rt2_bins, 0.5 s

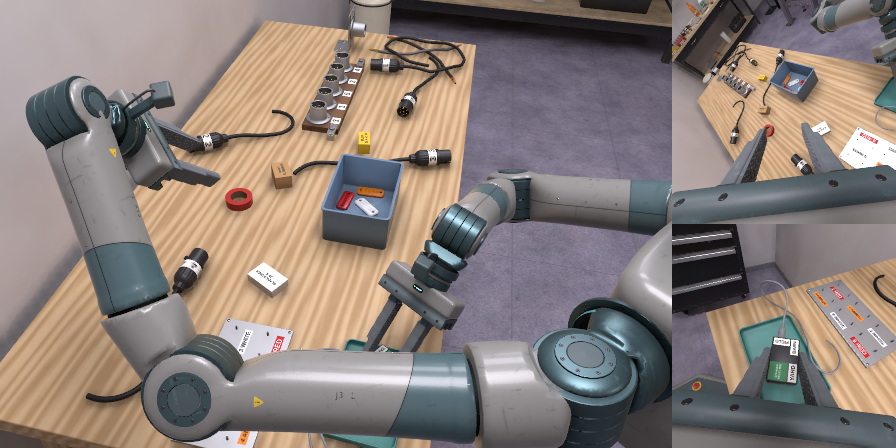R 347 280 63, -6 64 -76, 100 10 0, 45. L 663 391 340, 27 -67 -69, -91 5 -40, 59. Base. Camera -41 691 878, 58 -47 -67, -62 -79 2

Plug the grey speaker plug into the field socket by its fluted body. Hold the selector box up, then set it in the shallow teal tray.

0 129 128 115 128 128 130 186 128 128 128 128 128 128 137 128 128 128
